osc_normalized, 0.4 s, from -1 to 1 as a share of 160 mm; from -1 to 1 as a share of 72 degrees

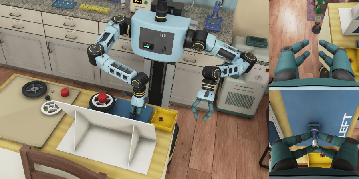R 460 14 48, 0 0 -100, -100 0 0, 14, tips 19 -15 110, 19 15 109, -19 7 109, -19 -6 109. L 469 333 142, 65 -1 -76, -1 -100 0, 24, tips 19 20 130, 19 -21 131, -19 -20 131, -19 20 131. Base. Camera 1494 293 1112, -73 -21 -64, -31 95 4

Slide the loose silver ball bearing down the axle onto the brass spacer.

[-0.002, 0.000, -0.061, 0.000, 0.000, 0.000, 0.79, 0.000, 0.000, 0.000, 0.000, 0.000, 0.000, 0.000, 0.000, 0.000, 0.000, 0.000, 0.000, 0.000, 0.000, 0.000, 0.000, 0.000, 0.000, 0.57, 0.000, 0.000, 0.000, 0.000, 0.000, 0.000, 0.000, 0.000, 0.000, 0.000, 0.000, 0.000, 0.000, 0.000, 0.000]
